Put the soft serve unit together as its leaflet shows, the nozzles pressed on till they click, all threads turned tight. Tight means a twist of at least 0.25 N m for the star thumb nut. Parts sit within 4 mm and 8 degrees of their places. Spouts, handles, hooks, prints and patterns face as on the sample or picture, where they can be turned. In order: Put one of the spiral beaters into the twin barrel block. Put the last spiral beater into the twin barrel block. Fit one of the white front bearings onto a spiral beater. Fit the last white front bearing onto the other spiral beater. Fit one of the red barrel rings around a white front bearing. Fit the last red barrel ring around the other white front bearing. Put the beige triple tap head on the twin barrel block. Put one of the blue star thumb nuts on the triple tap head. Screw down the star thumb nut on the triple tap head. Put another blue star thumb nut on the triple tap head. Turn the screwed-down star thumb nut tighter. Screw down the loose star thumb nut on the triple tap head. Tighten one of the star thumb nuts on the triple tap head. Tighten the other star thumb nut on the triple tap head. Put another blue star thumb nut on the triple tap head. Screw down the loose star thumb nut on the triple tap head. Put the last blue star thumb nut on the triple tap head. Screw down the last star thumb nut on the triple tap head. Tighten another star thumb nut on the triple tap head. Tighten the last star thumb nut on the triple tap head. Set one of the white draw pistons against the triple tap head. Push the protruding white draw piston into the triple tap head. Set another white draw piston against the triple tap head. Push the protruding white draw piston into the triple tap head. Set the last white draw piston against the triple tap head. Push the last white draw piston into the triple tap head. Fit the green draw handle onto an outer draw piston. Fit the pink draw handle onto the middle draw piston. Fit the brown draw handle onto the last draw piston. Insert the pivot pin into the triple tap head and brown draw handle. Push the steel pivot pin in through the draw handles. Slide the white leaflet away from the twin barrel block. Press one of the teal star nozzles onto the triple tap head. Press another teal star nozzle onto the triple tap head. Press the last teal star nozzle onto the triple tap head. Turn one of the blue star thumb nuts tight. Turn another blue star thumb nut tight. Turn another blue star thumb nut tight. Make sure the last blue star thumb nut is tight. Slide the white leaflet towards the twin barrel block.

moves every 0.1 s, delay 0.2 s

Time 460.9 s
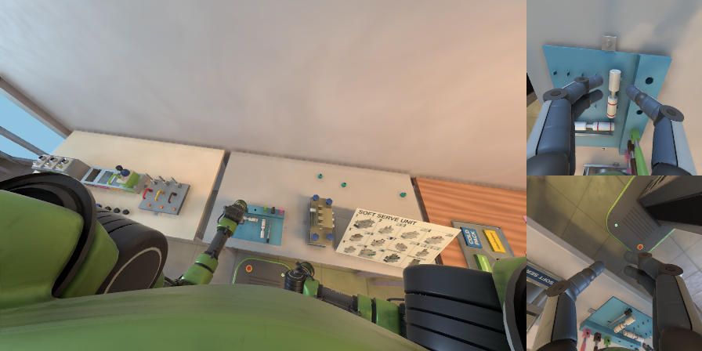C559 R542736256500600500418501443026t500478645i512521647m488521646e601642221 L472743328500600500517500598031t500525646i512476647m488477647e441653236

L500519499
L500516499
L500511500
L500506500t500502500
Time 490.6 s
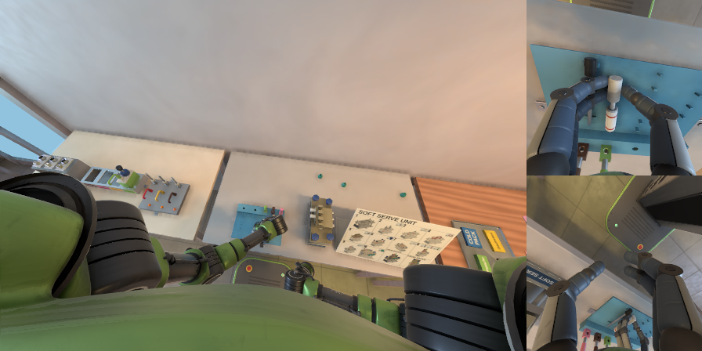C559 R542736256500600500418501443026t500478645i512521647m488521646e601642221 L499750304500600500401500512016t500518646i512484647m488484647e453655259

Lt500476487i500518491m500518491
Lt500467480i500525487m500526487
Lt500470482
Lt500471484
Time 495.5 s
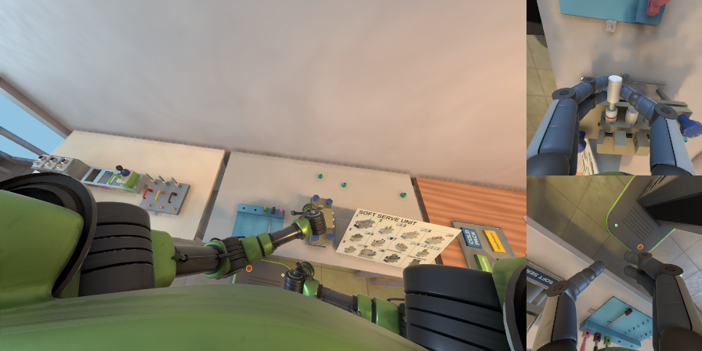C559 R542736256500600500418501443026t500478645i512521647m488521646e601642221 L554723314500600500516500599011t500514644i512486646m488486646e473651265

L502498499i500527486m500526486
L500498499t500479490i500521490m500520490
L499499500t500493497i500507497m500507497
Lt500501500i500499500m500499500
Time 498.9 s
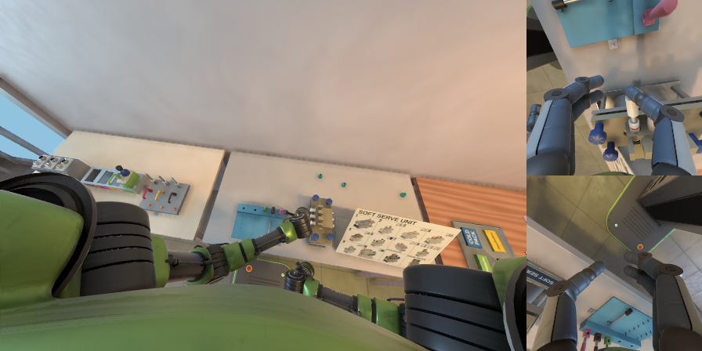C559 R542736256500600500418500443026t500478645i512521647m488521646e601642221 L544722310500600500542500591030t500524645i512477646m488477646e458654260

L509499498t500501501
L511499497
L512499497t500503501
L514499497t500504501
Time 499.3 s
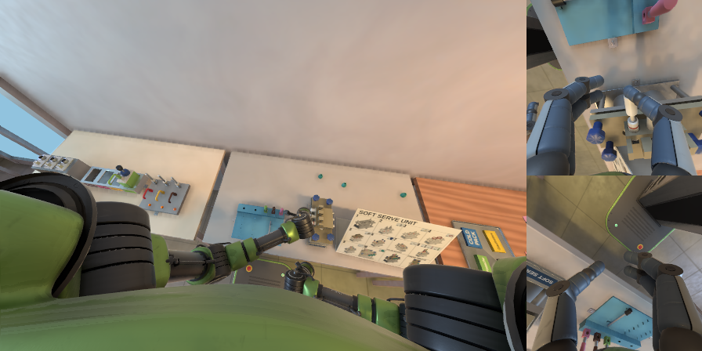C560 R543736256500600500418501443026t500478645i512521647m488521646e602642221 L546722310500600500541500591027t500521645i512477646m488477646e460654260

L514498497t500505501
L515498497
L514498497t500506501
L514498497
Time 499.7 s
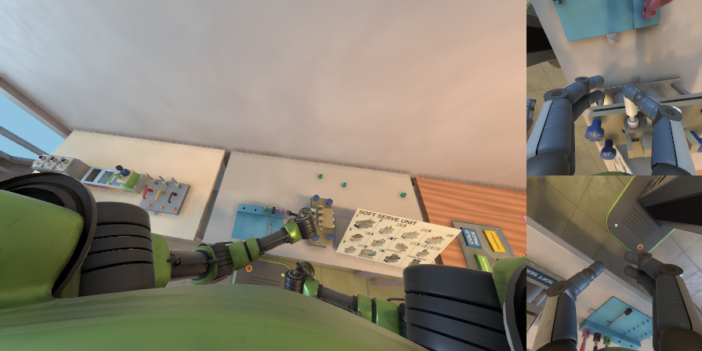C559 R543736256500600500418501443026t500478645i512521647m488521646e601642221 L548722309499600500541500591027t500522645i512477646m488477646e462654261

L513498497
L514498497
L514498497t500505501
L514499497
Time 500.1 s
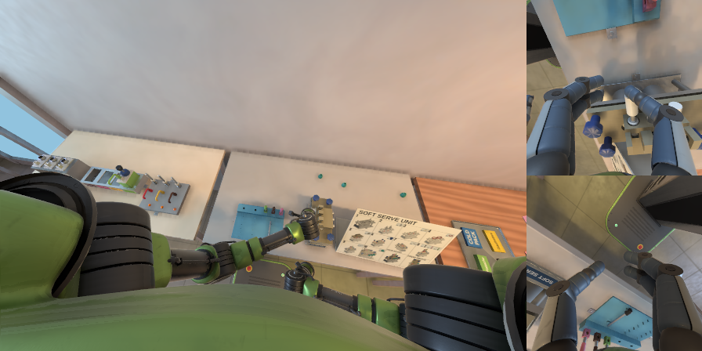C559 R543736256500600500418501443026t500478645i512521647m488521646e602642221 L551722309499600500541500591029t500523645i512477646m488477646e464653262

L514499497t500505501
L514499496t500505501
L514498496t500505501
L514498496t500504502
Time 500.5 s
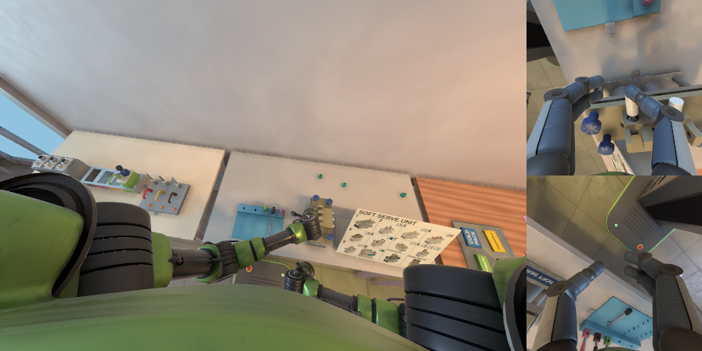C559 R543736256500600500418501443026t500478645i512521647m488521646e601642221 L553723309499600500541500591030t500524645i512477646m488477646e466653262

L514498497
L514498497
L514498497
L515499496
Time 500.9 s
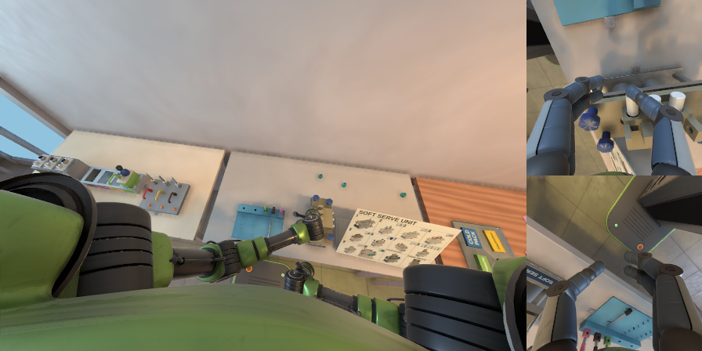C559 R543736256500600500418501443026t500478645i512521647m488521646e601642221 L555722308499600500541500591030t500524646i512477646m488477646e469652263

L517499496
L516499497t500504500
L514499497
Lt500505500
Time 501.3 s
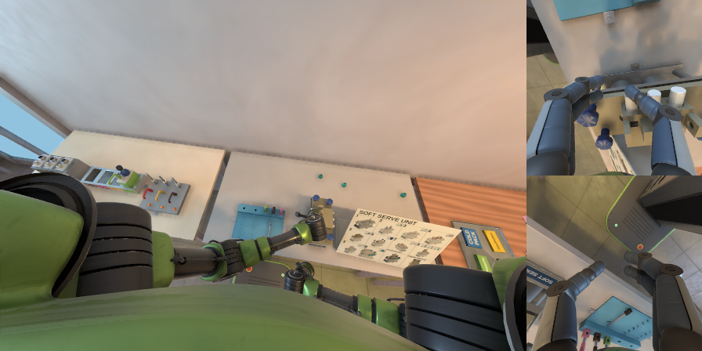C559 R543736256501600500418501443026t500478645i512521647m488521646e602642221 L558722308499600501541500591029t500524646i512477646m488477646e471652263

Lt500506501
hold
Lt500507501
hold
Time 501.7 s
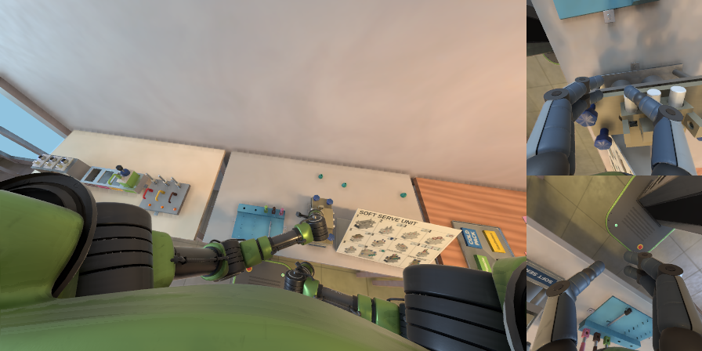C560 R543735256501600500418501443026t500478645i512521647m488521646e602642221 L559722308499600500540500592028t500523645i512477646m488477646e473652263

hold
L504498498
L495498499t500511501i500496500m500496500
L479499500t500518501i500490500m500491500
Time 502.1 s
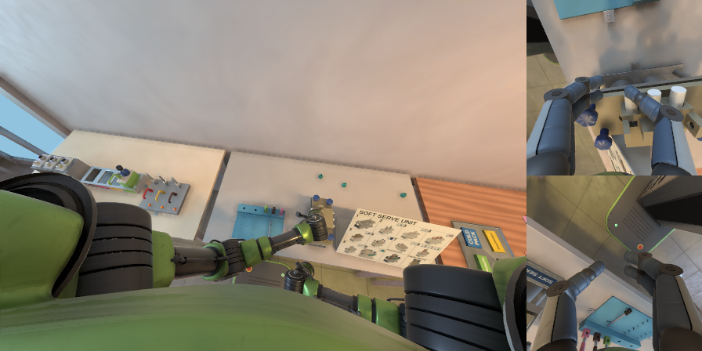C560 R543735256501600500418501443026t500478645i512521647m488521646e602642221 L559722308499600500540500592029t500523645i512477646m488477646e473652263

L461501500t500518500i500491500
L440504493499501500500t500511500
L425507484499500500500t500498500
L417509473499499500500t500493500
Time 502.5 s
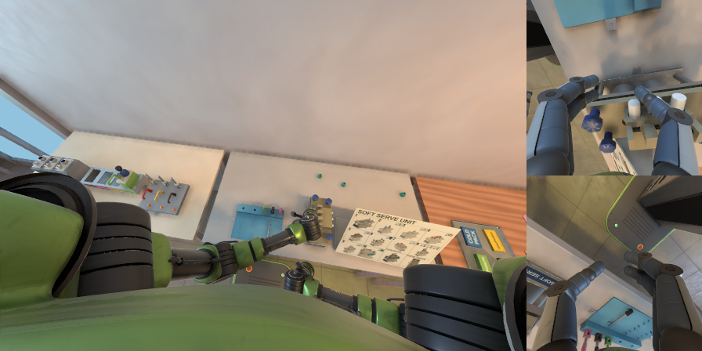C559 R542736256500600500418500443026t500478645i512521647m488521646e600642221 L550723308500600500542500591053t500540646i512469647m488470646e464653262

L417511466t500493500
L420512461
R500500500 L422513458500499501500t500498500
R498498505 L423513456
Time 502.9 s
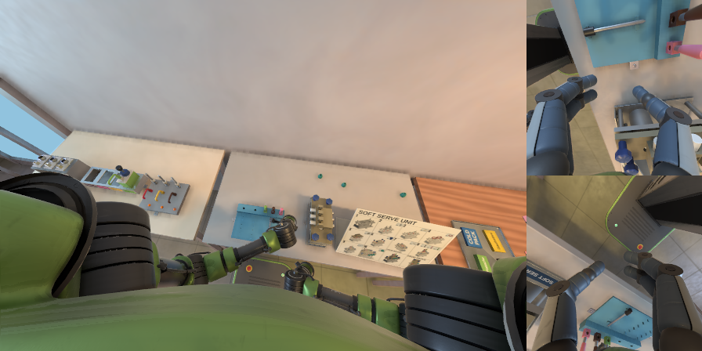C559 R542736256500600500418501443026t500478645i512521647m488521646e601643221 L526726300500600499541501591050t500535646i512468647m488468646e443655253

R493497513 L423513455
R484493527 L423513454
R476490542 L424513454501500500500
R472487553 L428512457501501500500
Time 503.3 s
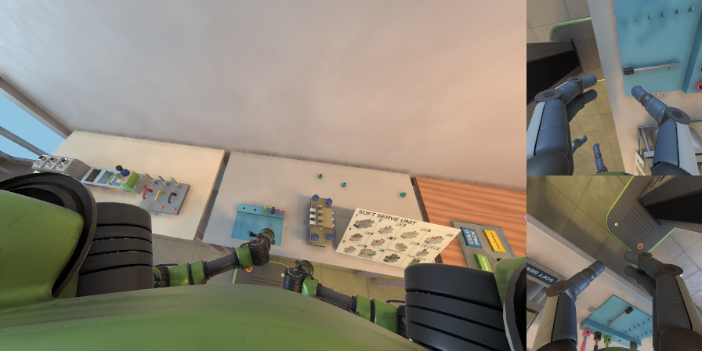C559 R541735259500600500418500443026t500478645i512521647m488521646e599643220 L500730287500600499540501592048t500534646i512468647m488468646e418650245

R470486560 L433511461
R469485564 L444509470500502500500
R468484568 L457507479
R467482571 L473504489499501500500
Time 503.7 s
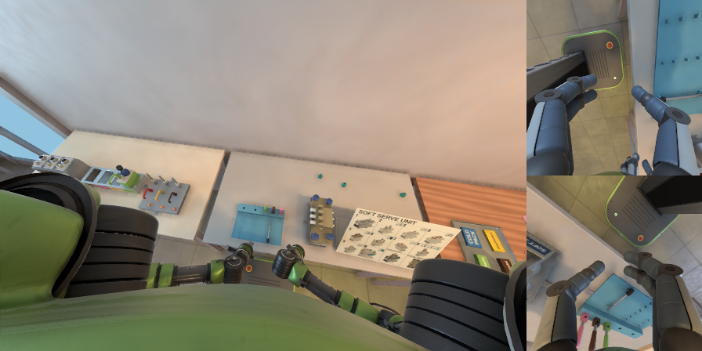C559 R533731275500600500418500443026t500478645i512521647m488521646e586648216 L478734273500600501541499591048t500534646i512468647m488468646e397639251

R467481572 L486502494
R467481572
R467481572
R467483572
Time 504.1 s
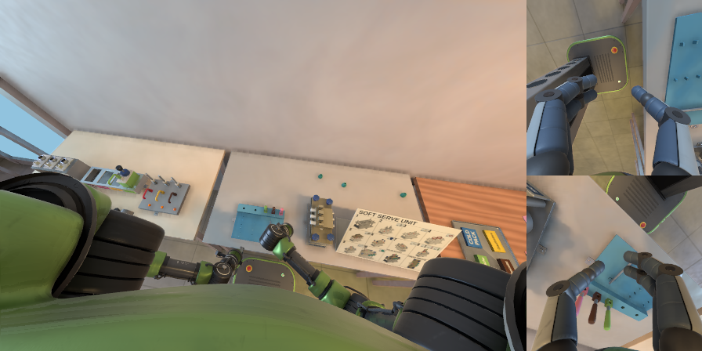C560 R522726297500600500418500443026t500478645i512521647m488521646e568654224 L469735269500600500542500591048t500534646i512468647m488468646e390634266

R467485573
R469489569
R473493562
R480498546
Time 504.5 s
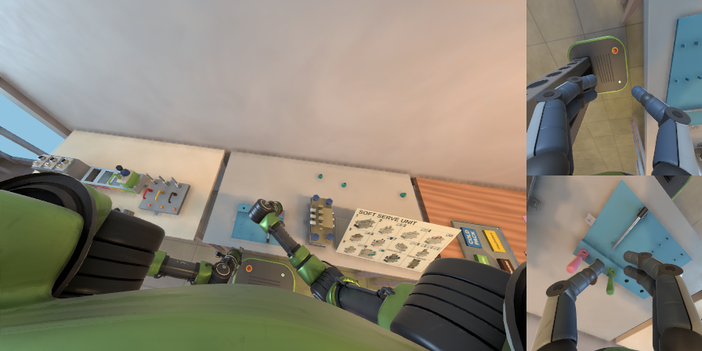C559 R512721321500600500418500443026t500478645i512521647m488521646e552655242 L469735269500600500542500591048t500534646i512468647m488468646e390634268

R488503529
R495505514
R498504505
hold
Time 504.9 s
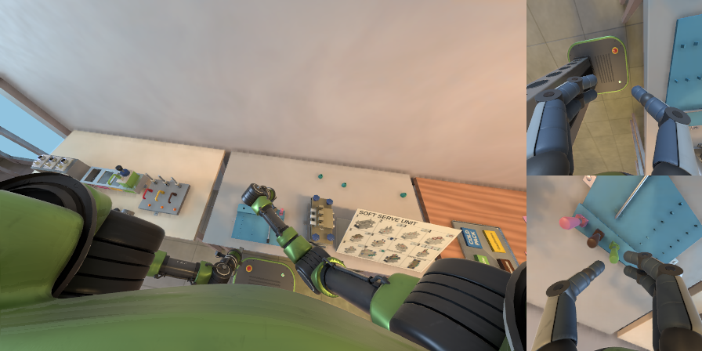C560 R506721335501600500418500443026t500478645i512521647m488521646e542651256 L469735269500600500542500591048t500534646i512468647m488468646e390634267

R500501500
hold
hold
hold
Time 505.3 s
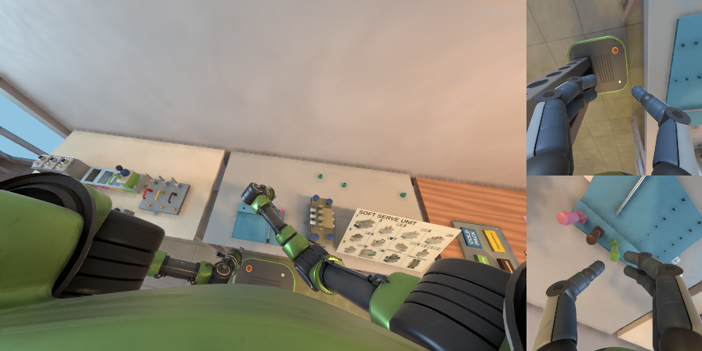C560 R505722337500600500418501443026t500478645i512521647m488521646e541651258 L469735269500600500542500591048t500534646i512468647m488468646e390634267

hold
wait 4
R502499498 L502500499
hold
hold
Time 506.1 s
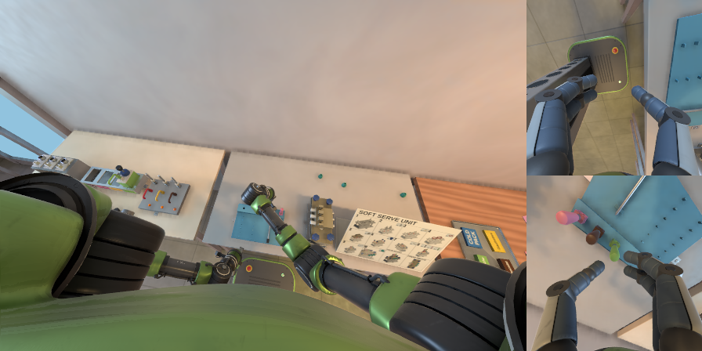C560 R505722337500600500418501443026t500478645i512521647m488521646e541651258 L469735269500600500542500591048t500534646i512468647m488468646e390634267

hold
hold
R502504499
R502509499
R502514499
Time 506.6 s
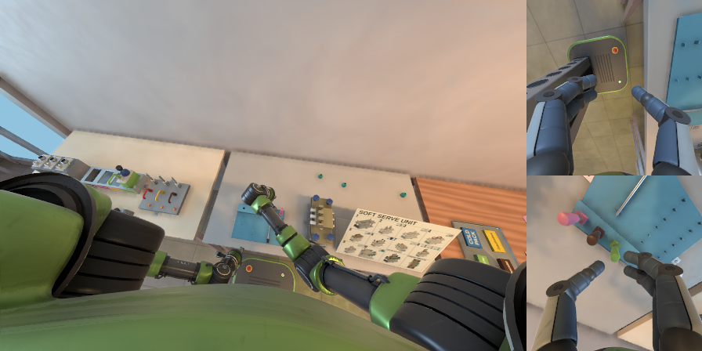C560 R505722337500600500418501443026t500478645i512521647m488521646e541651258 L469735269500600500542500591048t500534646i512468647m488468646e390634267

R501517499
R501517499
R501515499
R501510499
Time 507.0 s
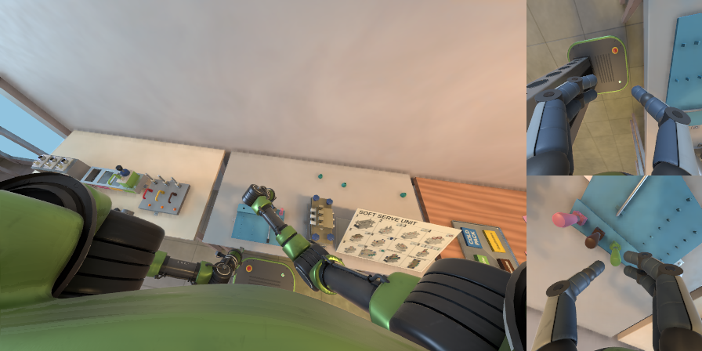C560 R506726337501600500418501443026t500478645i512521647m488521646e541651258 L469735269500600500542500591048t500534646i512468647m488468646e390634267

hold
hold
Rt500504500i500496500m500496500
Rt500505500i500495500
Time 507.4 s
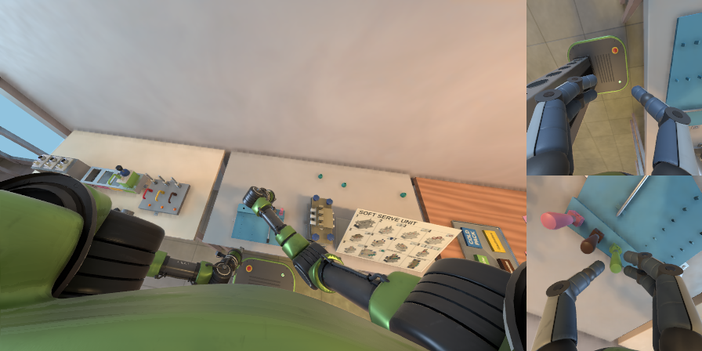C560 R506730337500600500418501443026t500478645i512521647m488521646e540650259 L469735269500600500542500591048t500534646i512468647m488468646e390634267

Ri500495500m500495500
Rt500505500i500495500m500495500
Rt500505500i500495500m500495500
Rt500505500i500495500m500495500
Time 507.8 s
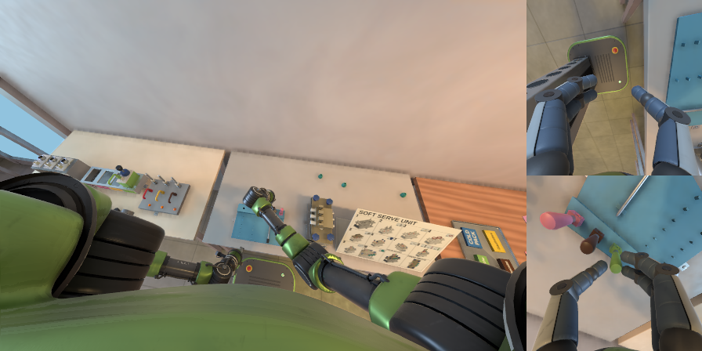C560 R506730337500600500418501443017t500482645i512517647m488517646e540650259 L469735269500600500542500591048t500534646i512468647m488468646e390634267

Rt500505500i500495500m500495500
Rt500499500i500495500m500500499
Rt500501499i500499499m500499499
Rt500505498i500497499m500496499
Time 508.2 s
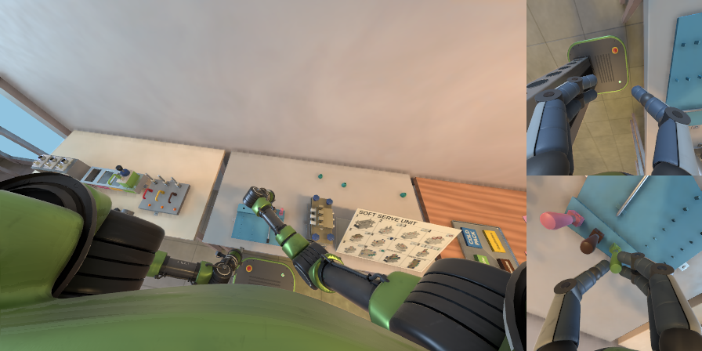C560 R506730337500600500418501443009t500486646i512512647m488513647e540650259 L469735269500600500542500591048t500534646i512468647m488468646e390634267

Rt500509497i500496498m500494499
Rt500507498m500495499
Rm500495498
hold
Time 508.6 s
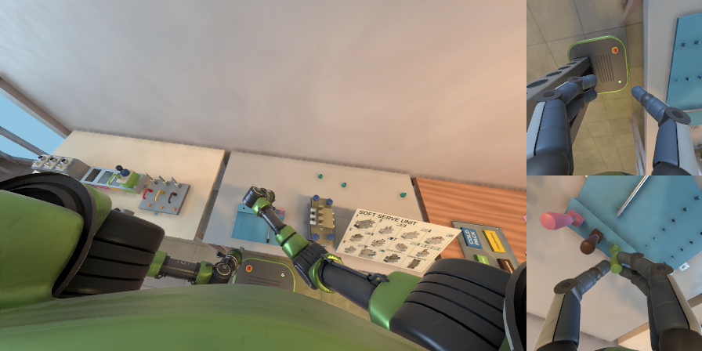C560 R506730337500600500418501443008t500487645i512512647m488512647e540650259 L469735269500600500542500591048t500534646i512468647m488468646e390634267

hold
R501492499i500495498
R501483500t500506498m500494498
R506474507501503501500
R513469515501506501500
R527464522501510501500t500507497
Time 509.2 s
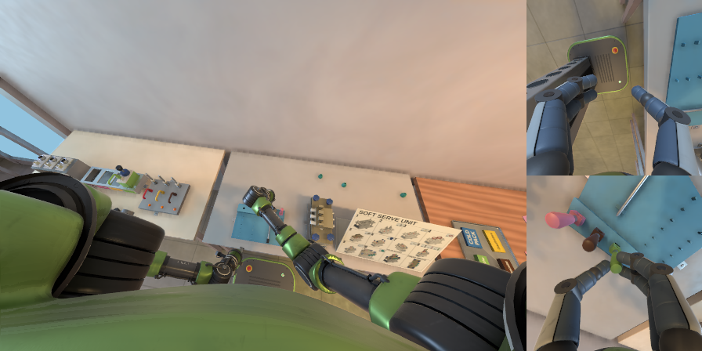C560 R506727337500600500418501443008t500487645i512511647m488512647e540651259 L469735269500600500542500591048t500534646i512468647m488468646e390634267

R542462524501512501500
R558463515501513501500i500495498
R569465501500513500500
R575467485500512500500i500494497m500493497
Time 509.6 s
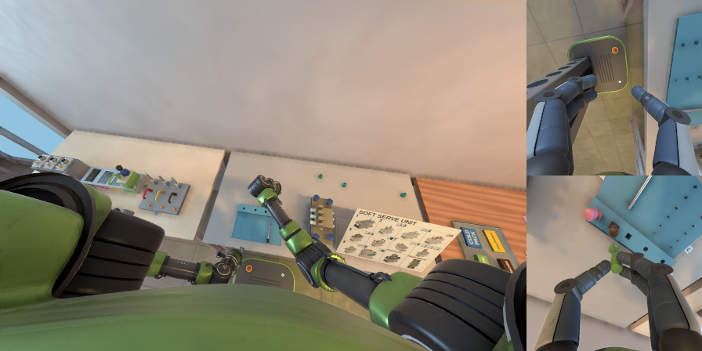C560 R515716344499600502412500452007t500488645i512511647m488512647e542651260 L469735269500600500542500591048t500534646i512468647m488468646e390634267

R576468474499511499500t500507497
R576469467499511499500 L501499498
R575469466499511499500i500494498
R573472470499512499500
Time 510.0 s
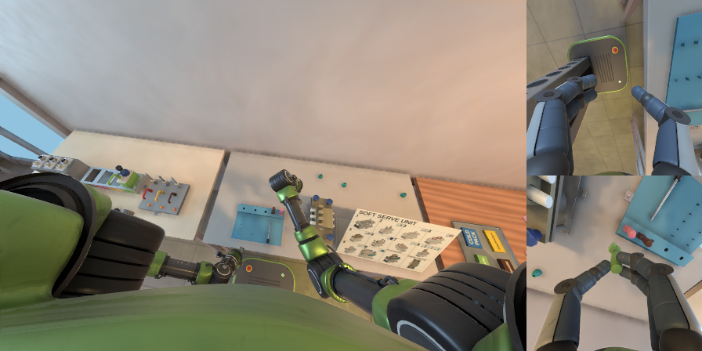C560 R538705340499600501407499464007t500488645i512511646m488512646e550653253 L469735269500600500542500591048t500534646i512468647m488468646e390634267

R569477476499511499500
R556487484499509499500
R540495490499507499500
R524500495
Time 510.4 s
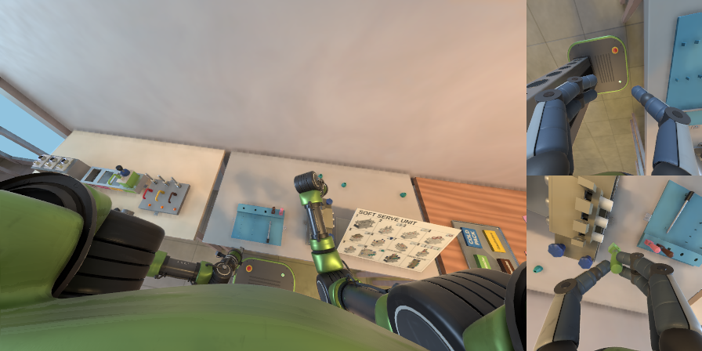C559 R560697331499600501403499476007t500488645i512511646m488512646e556655243 L469735269500600500542500591048t500534646i512468647m488468646e390634267

R513501497
hold
hold
R501500499
